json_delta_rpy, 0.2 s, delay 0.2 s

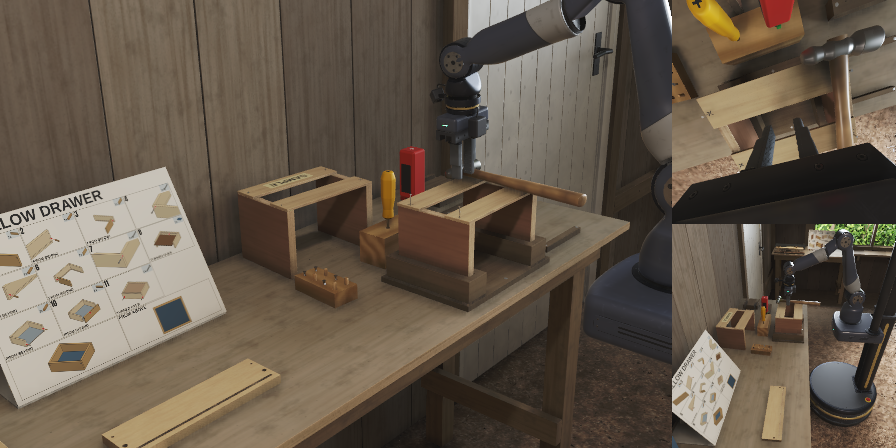R 492 46 220, 0 -5 -100, -2 -100 5, 29. Base. Camera -401 1343 714, 65 -67 -36, -73 -68 -3

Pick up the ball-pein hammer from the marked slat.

{"arm": {"position": {"x": 0.9, "y": -34.2, "z": 2.4}, "rotation": {"roll": -1.6, "pitch": 0.1, "yaw": -0.4}, "grip": 0.43}}
